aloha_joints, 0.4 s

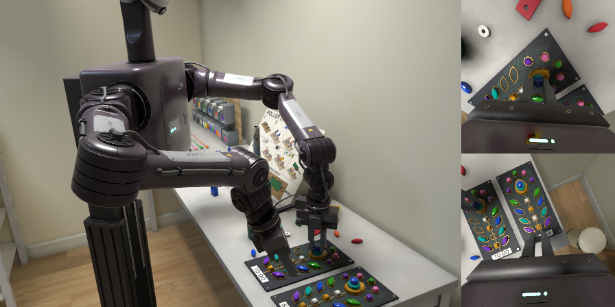R joints 88 61 -108 122 -53 -26 124, 457 -193 923, 39 12 -91, 31 -95 0, 12. L joints 84 9 -113 71 -65 2 56, 507 32 841, 1 0 -100, 99 -13 1, 19. Torso joints 779. Base. Camera 538 -921 1460, -26 91 -33, 97 26 -5
[1.471, 0.157, -1.977, 1.243, -1.135, 0.033, 0.983, 0.17, 1.531, 1.069, -1.888, 2.122, -0.929, -0.462, 2.170, 0.11, 0.779, 0.000, 0.000, 0.000]

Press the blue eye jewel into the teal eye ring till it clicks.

[1.444, 0.140, -1.995, 1.207, -1.111, 0.031, 0.962, 0.00, 1.533, 1.063, -1.885, 2.110, -0.933, -0.451, 2.170, 0.00, 0.777, 0.000, 0.000, 0.000]
